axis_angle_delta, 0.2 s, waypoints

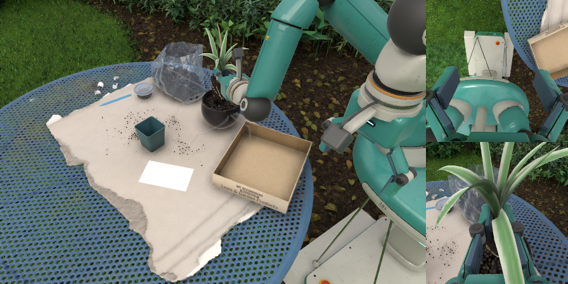R 345 -583 197, -25 -95 -20, -97 25 0, 12. L 475 -62 357, 0 0 -100, 0 -100 0, 96. Camera 825 77 729, -40 -58 -71, -83 56 1

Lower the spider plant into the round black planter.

right position: -0.4 0.0 -0.5; rotation: -0.48 0.50 -0.72 0.7; gripper: 1.1
left position: 0.1 0.0 -0.1
